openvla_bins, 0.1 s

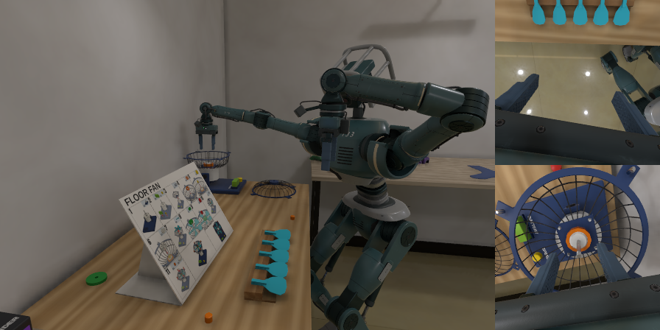R -218 -95 1610, 0 98 21, -98 -5 21, 57. L 221 -11 804, 0 97 24, 39 -22 90, 110. Base. Camera 507, 0 -97 -23

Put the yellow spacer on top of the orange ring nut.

124 133 108 120 130 130 101 128 128 128 128 128 128 255 128 128 128
